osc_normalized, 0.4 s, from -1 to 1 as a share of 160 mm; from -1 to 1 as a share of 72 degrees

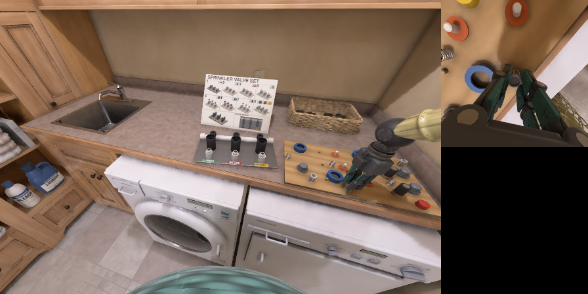R 563 -460 57, 0 0 -100, -99 -11 0, 19. Base. Camera 135 8 558, 76 7 -65, 10 -100 0

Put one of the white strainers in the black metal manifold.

[-0.003, 0.001, 0.021, 0.000, 0.000, 0.000, 1.00, 0.000, 0.000, 0.000]
